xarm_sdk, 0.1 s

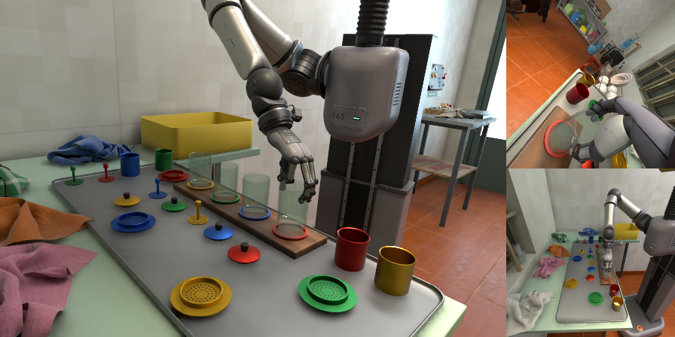R 389 15 105, 0 0 -100, 36 93 0, 51, tips 13 7 105, 20 71 105, 5 71 105, -8 36 47. Base. Camera 910 288 327, -78 -55 -30, -59 81 6
arm.set_servo_cartesian([388.5, 15.4, 105.1, 179.7, -0.1, 158.7])
arm.set_gripper_position(536)
arm.move_thumb(12.6, 7.3, 104.6)
arm.move_index(19.8, 70.7, 105.3)
arm.move_middle(4.7, 70.6, 105.1)
arm.move_ring(-8.2, 36.1, 46.5)
base.move(0.0, 0.0, 0.0)

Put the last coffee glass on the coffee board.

arm.set_servo_cartesian([388.9, 16.5, 105.0, 179.7, -0.1, 158.7])
arm.set_gripper_position(378)
arm.move_thumb(12.6, 25.3, 102.6)
arm.move_index(19.0, 61.7, 104.5)
arm.move_middle(4.8, 62.5, 103.2)
base.move(-0.1, 0.1, 0.0)
